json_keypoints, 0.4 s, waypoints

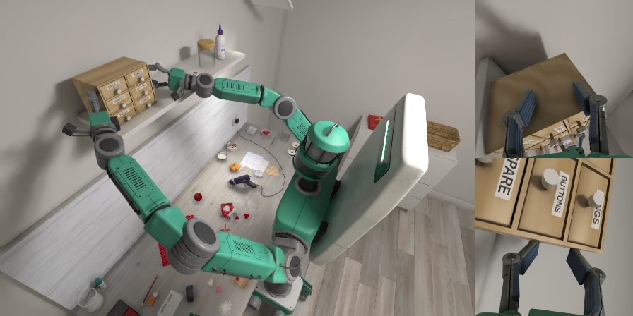R 725 60 988, 85 49 20, -24 1 97, 49. L 721 297 985, 84 -50 21, -24 0 97, 58. Base. Camera 20 653 1386, 33 -64 -70, -87 -48 3
{"right": {"points": [623.1, 0.5, 964.1, 732.8, 59.5, 954.6, 716.4, 59.9, 1022.1]}, "left": {"points": [620.3, 357.1, 959.8, 711.8, 297.4, 1022.8, 730.6, 297.3, 947.1]}, "base": [0.0, 0.0, 0.000]}

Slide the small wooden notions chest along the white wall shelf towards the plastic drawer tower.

{"right": {"points": [624.1, 13.0, 957.2, 731.9, 74.9, 946.7, 716.5, 75.2, 1013.4]}, "left": {"points": [624.7, 343.2, 957.4, 715.3, 280.0, 1017.9, 732.9, 280.3, 943.1]}, "base": [0.0, 0.2, 0.000]}
